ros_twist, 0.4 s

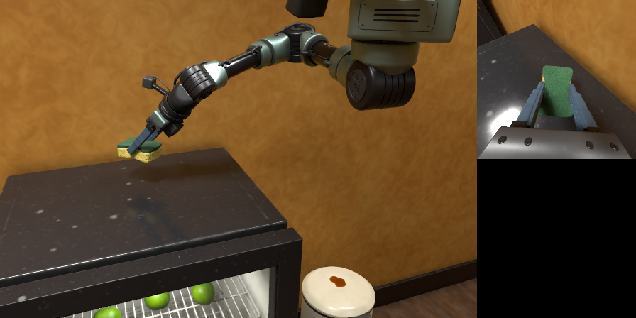R 591 65 977, 72 0 -70, 0 -100 0, 45. Camera -25 777 1330, 40 -83 -40, -90 -43 -1

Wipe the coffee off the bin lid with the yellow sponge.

twist: {linear: {x: -0.098, y: -0.221, z: 0.010}, angular: {x: 0.01, y: 0.01, z: -0.59}}
gripper: {position: 0.043}
